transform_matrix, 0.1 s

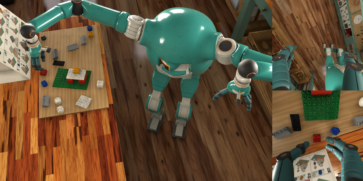R 316 -690 898, 4 2 -100, 98 18 4, 43, tips 0 -31 145, 12 30 146, -12 30 146. L 371 296 1032, 1 0 -100, 0 -100 0, 126, tips 0 75 145, 12 -74 147, -12 -74 147. Base. Camera 1152 112 2158, -53 -17 -83, -29 96 -1
right matrix: -0.185 0.982 0.039 0.316 0.983 0.184 0.018 -0.690 0.010 0.041 -0.999 0.898; gripper: 0.043; thumb: 0.000 -0.031 0.145; index: 0.012 0.030 0.146; middle: -0.012 0.030 0.146
left matrix: 1.000 -0.001 0.007 0.371 -0.001 -1.000 0.000 0.296 0.007 0.000 -1.000 1.032; gripper: 0.126; thumb: 0.000 0.075 0.145; index: 0.012 -0.074 0.147; middle: -0.012 -0.074 0.147
base: 0.000 0.000 0.000

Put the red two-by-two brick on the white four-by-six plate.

right matrix: -0.185 0.982 0.042 0.318 0.983 0.185 0.008 -0.702 0.000 0.042 -0.999 0.883
left matrix: 1.000 -0.001 0.006 0.371 -0.001 -1.000 0.000 0.296 0.006 0.000 -1.000 1.032
